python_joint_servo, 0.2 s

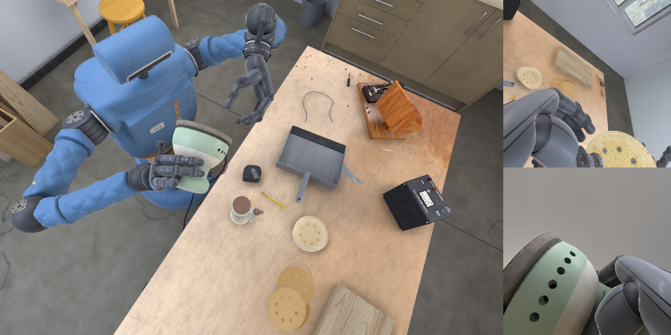R joints 125 52 -89 116 147 52 -36, 602 -144 431, 79 58 21, 0 -35 94, 69, tips 14 -18 120, 26 75 128, 6 60 124, -21 133 108. L joints 135 28 -65 79 103 -68 123, 565 6 450, 3 -99 -15, -85 -10 51, 26, tips 17 -26 124, 25 -68 125, 6 -68 125, -15 -69 121. Torso joints 203. Camera 795 -246 919, -22 34 -91, 73 68 7
right.servo_j([2.180, 0.906, -1.552, 2.023, 2.560, 0.911, -0.626])
right.gripper.move(0.069)
right.move_thumb(0.014, -0.018, 0.120)
right.move_index(0.026, 0.075, 0.128)
right.move_middle(0.006, 0.060, 0.124)
right.move_ring(-0.021, 0.133, 0.108)
left.servo_j([2.358, 0.484, -1.132, 1.372, 1.798, -1.188, 2.139])
left.gripper.move(0.026)
left.move_thumb(0.017, -0.026, 0.124)
left.move_index(0.025, -0.068, 0.125)
left.move_middle(0.006, -0.068, 0.125)
left.move_ring(-0.015, -0.069, 0.121)
torso.move(0.203)

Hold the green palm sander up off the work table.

right.servo_j([2.188, 0.902, -1.551, 2.025, 2.591, 0.919, -0.635])
right.gripper.move(0.054)
right.move_thumb(0.016, -0.011, 0.122)
right.move_index(0.025, 0.069, 0.128)
right.move_middle(0.006, 0.050, 0.119)
right.move_ring(-0.020, 0.133, 0.108)
left.servo_j([2.340, 0.485, -1.128, 1.381, 1.793, -1.164, 2.136])
